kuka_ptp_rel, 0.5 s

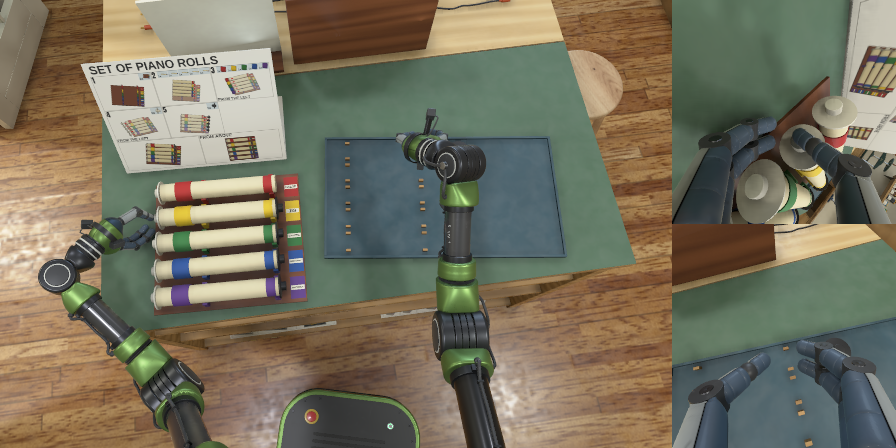R joints -8 52 68 -148 78 -91, 857 -77 138, 64 -7 -77, -3 -100 6, 28, tips 0 -23 145, 12 22 146, -12 22 147. L joints 53 32 76 79 -84 119, 595 571 31, 53 -41 -74, 73 -23 65, 17, tips 0 18 146, 12 -17 146, -12 -16 147. Torso joints 488. Base. Camera 290 58 1194, 29 4 -95, 11 -99 0

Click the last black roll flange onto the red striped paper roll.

R: PTP_REL {A1 7.52, A2 -5.68, A3 0.84, A4 6.66, A5 -3.20, A6 -25.10}
R: GRIP(28.2)
L: PTP_REL {A1 0.05, A2 0.08, A3 -0.24, A4 0.05, A5 -0.01, A6 -0.13}
L: GRIP(17.0)
